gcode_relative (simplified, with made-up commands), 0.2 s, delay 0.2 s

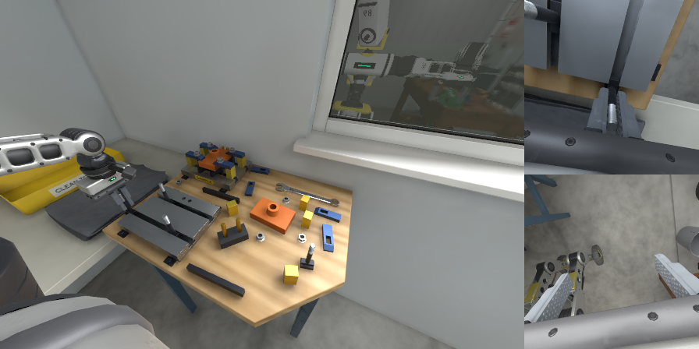R 269 -419 206, 0 0 -100, -7 -100 0, 110. L 269 571 58, 0 0 -100, -100 -2 0, 11. Base. Camera 118 37 456, 71 34 -61, 43 -90 0

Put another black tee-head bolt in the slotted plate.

T2 G91 G1 X0.3 Y-27.3 Z-0.6 A0.0 B0.0 C0.0 S0.1
